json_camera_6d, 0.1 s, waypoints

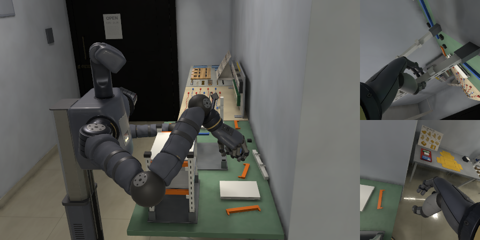R 177 119 1112, 7 79 61, 93 17 -33, 40, tips 15 20 125, 24 74 125, 6 75 125, -10 40 67, -22 39 59. L 89 3 2011, 9 -33 94, -100 -2 9, 15, tips 15 -32 124, 24 -62 125, 7 -62 125, -10 -42 56, -22 -42 51. Base. Camera 903, -4 -93 -36
{"right": {"position": [0.177, 0.119, 1.112], "rotation": [0.365, -0.584, 0.725, 0.929, 0.173, -0.328], "gripper": 0.040, "thumb": [0.015, 0.020, 0.125], "index": [0.024, 0.074, 0.125], "middle": [0.006, 0.075, 0.125], "ring": [-0.010, 0.040, 0.067], "little": [-0.022, 0.039, 0.059]}, "left": {"position": [0.089, 0.003, 2.011], "rotation": [0.012, 0.944, 0.330, -0.996, -0.018, 0.090], "gripper": 0.015, "thumb": [0.015, -0.032, 0.124], "index": [0.024, -0.062, 0.125], "middle": [0.007, -0.062, 0.125], "ring": [-0.010, -0.042, 0.056], "little": [-0.022, -0.042, 0.051]}, "base": [0.000, 0.000, 0.000]}

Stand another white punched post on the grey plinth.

{"right": {"position": [0.177, 0.119, 1.111], "rotation": [0.368, -0.582, 0.725, 0.928, 0.178, -0.328], "gripper": 0.039, "thumb": [0.014, 0.020, 0.124], "index": [0.024, 0.073, 0.125], "middle": [0.007, 0.075, 0.125], "ring": [-0.010, 0.040, 0.067], "little": [-0.021, 0.038, 0.059]}, "left": {"position": [0.089, 0.008, 2.012], "rotation": [0.011, 0.944, 0.330, -0.996, -0.020, 0.091], "gripper": 0.014, "thumb": [0.015, -0.031, 0.124], "index": [0.024, -0.062, 0.125], "middle": [0.007, -0.062, 0.125], "ring": [-0.010, -0.041, 0.057], "little": [-0.021, -0.041, 0.052]}, "base": [0.000, 0.000, 0.000]}
